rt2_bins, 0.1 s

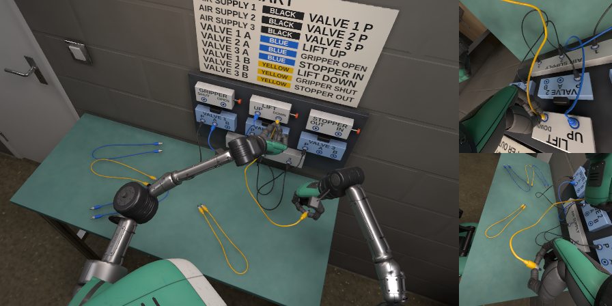R 522 -208 222, -26 -21 -94, 45 84 -31, 2, tips 18 35 106, 19 57 107, 7 45 63, -10 43 56, -22 42 51. L 723 -43 339, 100 0 -1, 1 59 81, 0, tips 14 -42 124, 24 -54 126, 5 -49 124, -10 -42 57, -22 -41 51. Base. Camera 50 -138 1104, 56 20 -80, 34 -94 -1

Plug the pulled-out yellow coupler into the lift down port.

0 128 128 128 128 128 128 255 128 128 128 128 128 128 128 128 128 128 128 128 128 128 128 130 128 127 128 128 128 255 128 128 128 128 128 128 128 128 128 128 128 128 128 128 128 128 128 128
